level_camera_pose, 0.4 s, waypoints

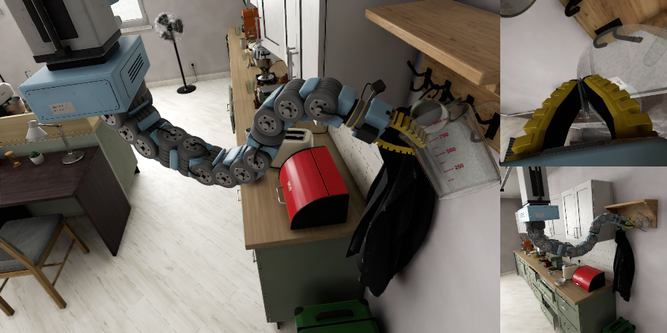R 313 399 527, 84 39 -37, 24 -89 -39, 1. Base. Camera 2041, -7 62 78, 99 11 0
R578600382584539463524411461001 B500500500

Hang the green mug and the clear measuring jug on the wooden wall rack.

R582602379587534464523408468000
